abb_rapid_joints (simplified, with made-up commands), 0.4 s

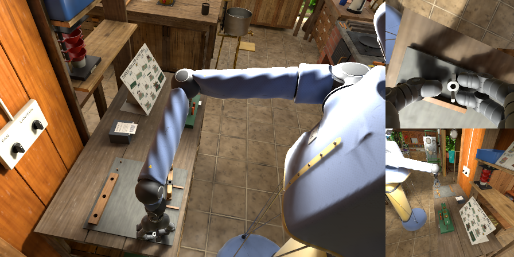R joints 79 0 -112 93 -67 -14 155, 597 204 15, 3 3 -100, 89 46 4, 20, tips 0 -22 157, 15 21 159, -15 20 159. Torso joints 900. Base. Camera 396 560 1116, 16 -67 -73, -95 -31 7
MoveAbsJ [78.7,-0.1,-111.8,92.7,-67.5,-14.3,154.7], v10, fine, tool0;
g_MoveTo 20.3;
Set_thumb [0.0,-22.3,156.9];
Set_index [15.2,20.7,158.8];
Set_middle [-15.2,20.4,159.1];
Set_torso [900.0];
Set_base [0.0,0.0,0.0];

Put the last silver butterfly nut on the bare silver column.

MoveAbsJ [78.7,-0.2,-111.7,92.4,-67.5,-14.1,154.6], v10, fine, tool0;
g_MoveTo 14.9;
Set_thumb [0.0,-21.8,157.1];
Set_index [15.2,18.7,159.4];
Set_middle [-15.2,18.8,159.7];
